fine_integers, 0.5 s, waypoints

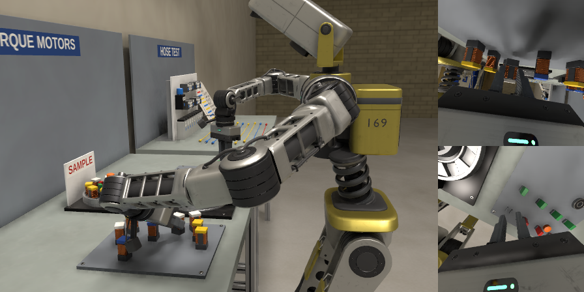R 363 -234 86, 0 0 -100, 74 -67 0, 21. L 402 238 48, -30 -76 -58, 93 -37 0, 25. Base. Camera 116 1102 422, 19 -96 -21, -98 -19 -2
36299,-23362,8644,-28704,-12717,-8,2080,40194,23822,4784,19956,13525,-10247,2522,0,0,0

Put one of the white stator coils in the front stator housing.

36289,-28461,8644,-29945,-9426,-18,2080,40194,23822,3384,19809,13440,-10452,0,-1,-1,10
